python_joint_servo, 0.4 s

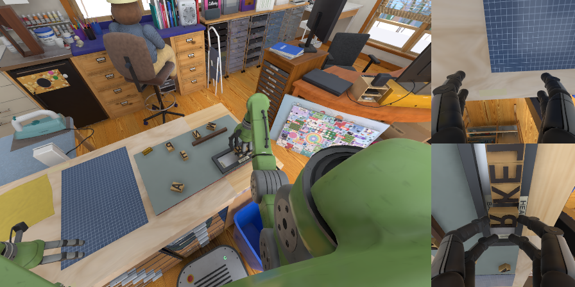R joints 26 -8 75 42 84 -159 -136, 472 -329 71, -4 26 -97, -100 -10 1, 45, tips 18 -29 147, 18 32 147, -18 17 143, -18 -17 144. L joints 38 -41 91 66 67 -156 118, 342 403 89, 0 0 -100, 0 -100 0, 126, tips 18 74 147, 18 -74 147, -18 -74 147, -18 74 147. Torso joints 783. Base. Head -26 51. Camera 100 -33 703, 56 -27 -78, -44 -90 0
right.servo_j([0.456, -0.144, 1.312, 0.734, 1.463, -2.781, -2.379])
right.gripper.move(0.045)
right.move_thumb(0.018, -0.029, 0.147)
right.move_index(0.018, 0.032, 0.147)
right.move_middle(-0.018, 0.017, 0.143)
right.move_ring(-0.018, -0.017, 0.144)
left.servo_j([0.669, -0.718, 1.592, 1.144, 1.163, -2.716, 2.064])
left.gripper.move(0.126)
left.move_thumb(0.018, 0.074, 0.147)
left.move_index(0.018, -0.074, 0.147)
left.move_middle(-0.018, -0.074, 0.147)
left.move_ring(-0.018, 0.074, 0.147)
torso.move(0.783)
base.move(0.000, 0.000, 0.000)
head.move(-0.451, 0.896)

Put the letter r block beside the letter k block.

right.servo_j([0.452, -0.090, 1.251, 0.673, 1.373, -2.709, -2.451])
right.gripper.move(0.030)
right.move_thumb(0.018, -0.018, 0.145)
right.move_index(0.018, 0.015, 0.143)
right.move_middle(-0.018, 0.017, 0.144)
right.move_ring(-0.018, -0.017, 0.143)
left.servo_j([0.669, -0.715, 1.579, 1.152, 1.157, -2.709, 2.058])
torso.move(0.785)
